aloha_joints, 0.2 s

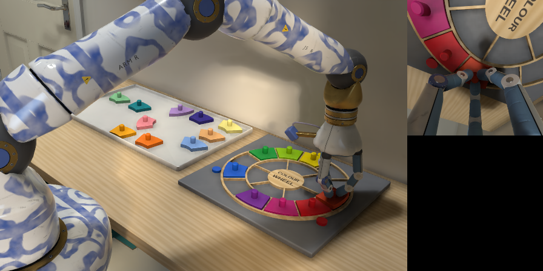R joints 16 57 -10 63 5 60 -21, 615 -239 45, -2 -7 -100, 100 -6 -1, 9, tips 0 -12 146, 11 6 146, -12 7 146. Torso joints 526. Base. Camera -144 -557 543, 67 60 -44, 67 -74 3
[0.285, 0.995, -0.179, 1.092, 0.088, 1.053, -0.366, 0.07, 0.000, -0.012, 0.146, 0.011, 0.006, 0.146, -0.012, 0.007, 0.146, 0.526, 0.000, 0.000, 0.000]

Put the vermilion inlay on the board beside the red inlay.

[0.331, 1.020, -0.145, 1.046, 0.121, 1.095, -0.406, 0.07, 0.000, -0.013, 0.146, 0.012, 0.006, 0.146, -0.013, 0.007, 0.146, 0.526, 0.000, 0.000, 0.000]
